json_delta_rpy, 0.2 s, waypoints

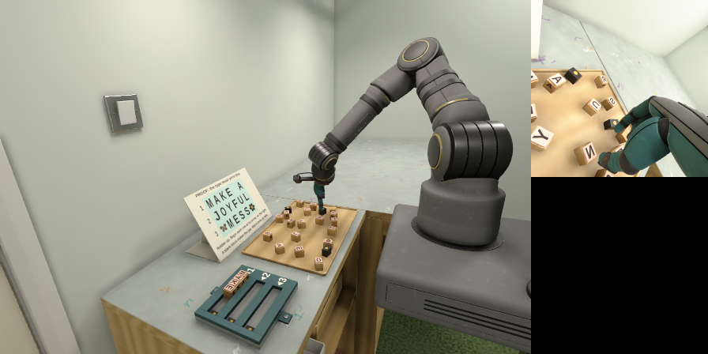R 403 -204 71, -4 -1 -100, 36 -93 -1, 20, tips 13 17 105, 13 62 106, 5 37 62. Base. Camera 126 595 452, 49 -81 -31, -87 -49 -7

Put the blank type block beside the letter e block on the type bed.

{"arm": {"position": {"x": -12.3, "y": -76.1, "z": -15.5}, "rotation": {"roll": 0.4, "pitch": -2.4, "yaw": -12.3}, "thumb": {"thumb_x": 0.4, "thumb_y": 0.8, "thumb_z": 0.3}, "index": {"index_x": 0.0, "index_y": -0.1, "index_z": 0.0}, "middle": {"middle_x": -0.3, "middle_y": 0.4, "middle_z": -0.9}}, "base": {"forward": -0.1, "left": 0.1, "turn_left": 0.0}}
